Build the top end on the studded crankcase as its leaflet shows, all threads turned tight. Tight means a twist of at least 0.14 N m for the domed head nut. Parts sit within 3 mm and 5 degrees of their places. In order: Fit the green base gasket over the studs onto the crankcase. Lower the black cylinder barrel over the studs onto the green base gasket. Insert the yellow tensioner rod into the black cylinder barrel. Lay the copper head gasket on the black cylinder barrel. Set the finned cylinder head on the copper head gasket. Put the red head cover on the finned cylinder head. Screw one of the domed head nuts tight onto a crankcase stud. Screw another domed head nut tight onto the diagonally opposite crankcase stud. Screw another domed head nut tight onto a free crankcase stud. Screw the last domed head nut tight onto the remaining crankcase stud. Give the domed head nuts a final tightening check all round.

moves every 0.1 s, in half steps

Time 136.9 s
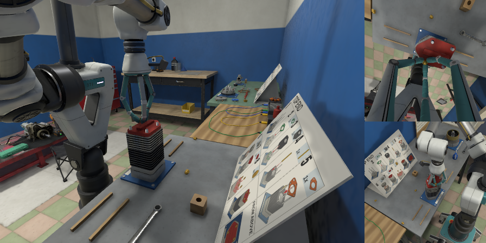C521 R465552392500600500442500418008t500489699i509506699m491506699e454474305

R500496504500628498500t500509497i490494496m512491495
R500498504500628498500t500510496i489493495m514491494
R500498504500628500500e454448511
R500496502500628500500t500508497i491495496m511492495
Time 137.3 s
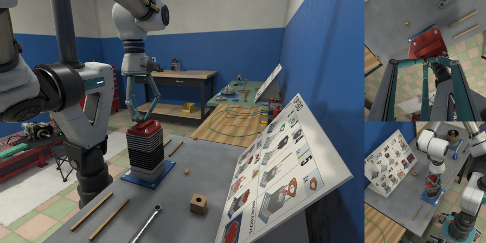C521 R465552392500600500401500485008t500490699i509505699m491506699e447464307

R500496502500628500500t500508498
R500496504500626498500m511491495e451448520
R500496504500626498500i489494496m512490495
R500498502500624500500i489494496m510491495
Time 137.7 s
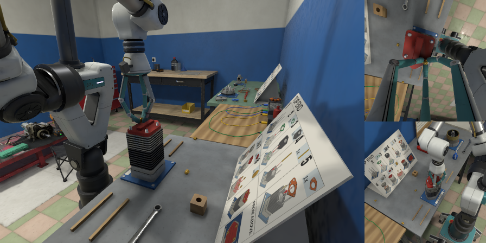C521 R465552392500600500427501568008t500490699i510506699m491506699e438454311

R500498502500614500500t500509497i487493495m512490494e466470516
R500498502500596500500t500508497i489495496m510491495e477482509
R500498502500562500500
hold
